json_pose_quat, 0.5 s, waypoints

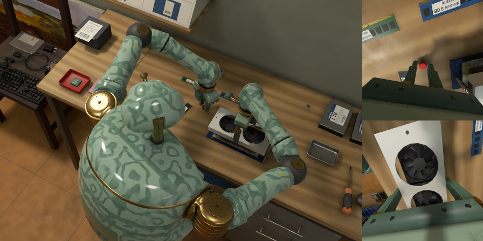R 517 -28 83, -1 0 -100, 95 31 -1, 108. L 522 175 24, -1 0 -100, -19 -98 1, 27. Base. Camera -265 -467 1419, 40 39 -83, 73 -69 2
{"right": {"position": [0.517, -0.028, 0.083], "rotation": [0.003, -0.588, -0.809, 0.002], "gripper": 0.108}, "left": {"position": [0.522, 0.175, 0.024], "rotation": [0.002, 0.995, -0.095, -0.006], "gripper": 0.027}, "base": [0.000, 0.000, 0.000]}

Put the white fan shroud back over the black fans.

{"right": {"position": [0.520, -0.027, 0.059], "rotation": [-0.004, -0.584, -0.812, -0.006], "gripper": 0.102}, "left": {"position": [0.522, 0.175, 0.016], "rotation": [0.001, 0.995, -0.096, -0.004], "gripper": 0.026}}
